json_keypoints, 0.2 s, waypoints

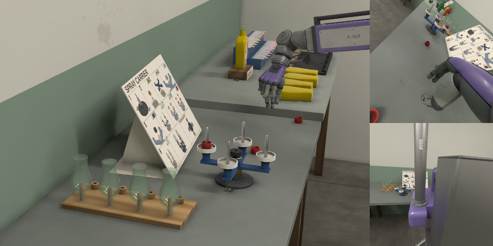R 498 -110 88, 1 1 -100, 29 96 1, 37, tips 15 21 122, 24 74 123, 6 73 123, -9 31 78, -19 32 70. Base. Camera 207 1932 720, 27 -90 -33, -96 -30 2
{"arm": {"points": [495.7, -111.0, 208.4, 489.2, -137.6, 88.0, 505.9, -82.7, 88.7], "thumb": [15.2, 21.2, 122.1], "index": [23.9, 73.8, 122.9], "middle": [5.9, 73.5, 122.6], "ring": [-8.7, 31.4, 78.3], "little": [-18.6, 32.2, 70.3]}, "base": [0.0, 0.0, 0.000]}

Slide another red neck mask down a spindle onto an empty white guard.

{"arm": {"points": [451.9, -147.5, 197.3, 447.4, -176.3, 77.4, 455.6, -118.9, 77.3], "thumb": [15.0, 20.6, 122.1], "index": [23.6, 74.9, 122.4], "middle": [6.0, 74.1, 122.7], "ring": [-8.7, 31.1, 77.7], "little": [-18.3, 32.5, 70.6]}, "base": [0.3, 0.3, 0.000]}
